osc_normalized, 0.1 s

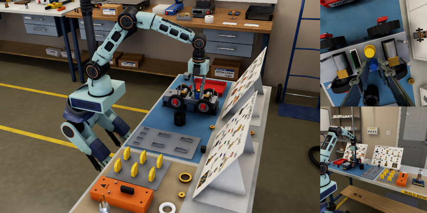R 584 61 106, 1 0 -100, 100 0 1, 25. Base. Camera 922 -1273 848, -33 79 -51, 93 37 -3

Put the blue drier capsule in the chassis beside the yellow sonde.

[-0.003, 0.000, 0.088, 0.000, 0.000, 0.000, 0.63, 0.000, 0.000, 0.000]
